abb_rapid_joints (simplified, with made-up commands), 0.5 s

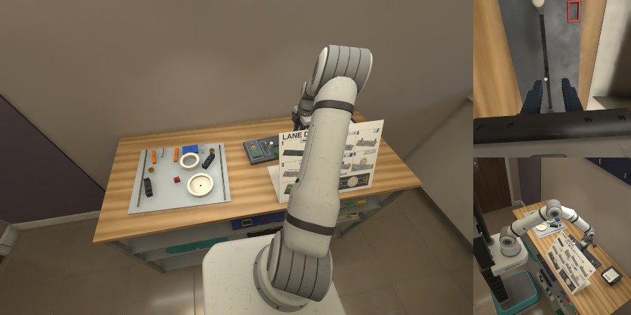R joints 24 47 86 0 47 59, 621 -252 105, 0 0 -100, -99 -13 0, 29. Torso joints 598. Base. Head -9 52. Camera -1 139 763, 61 -9 -78, -15 -99 0
MoveAbsJ [24.2,47.0,85.9,-0.2,47.2,58.6], v10, fine, tool0;
g_MoveTo 28.8;
Set_torso [598.0];
Set_base [0.0,0.0,0.0];
Set_head [-8.7,51.6];

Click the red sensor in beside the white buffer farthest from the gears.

MoveAbsJ [12.1,39.3,102.4,0.5,38.4,68.5], v300, fine, tool0;
Set_base [0.2,0.0,0.0];
Set_head [-8.8,51.5];
